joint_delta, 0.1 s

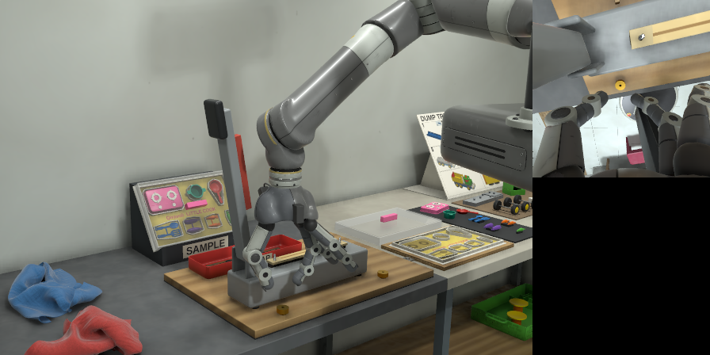R joints 1 79 58 114 106 -66 32, 368 342 95, 0 -1 -100, 11 -99 0, 38, tips 0 -35 176, 30 119 162, 0 27 178, -30 125 157. Torso joints 952. Camera -691 689 543, 93 -27 -23, -28 -96 1

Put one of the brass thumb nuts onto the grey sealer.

R496511488494481509505492t500506499i500505496m500495499r500499501
